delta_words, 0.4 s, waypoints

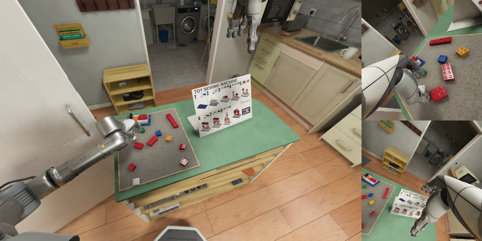R 168 147 443, 0 100 0, -11 0 99, 104, tips 9 -10 133, 25 112 135, 6 113 135, -11 113 131. L -255 651 475, 0 100 1, -20 1 -98, 51, tips 13 -17 134, 26 -84 135, 7 -85 135, -11 -43 71. Base. Camera 737, 0 74 67, 100 0 0

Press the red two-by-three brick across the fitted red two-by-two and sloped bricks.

R tipaway 0m500500500 L right 10 down 30 near 25 tipnear 1 cw 3 open 1t499500500i500500500m500500500r500500500 B500500500
